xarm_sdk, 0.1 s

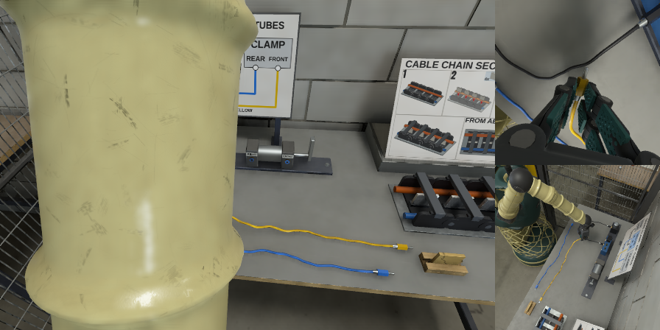R 654 -188 89, 0 0 -100, 48 -88 0, 14. Camera 161 -316 651, 71 -2 -70, -5 -100 -3
arm.set_servo_cartesian([653.8, -187.9, 89.2, 179.9, 0.0, 28.7])
arm.set_gripper_position(108)

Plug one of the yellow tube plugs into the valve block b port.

arm.set_servo_cartesian([686.8, -203.5, 87.9, 180.1, -0.3, 11.8])
arm.set_gripper_position(3)
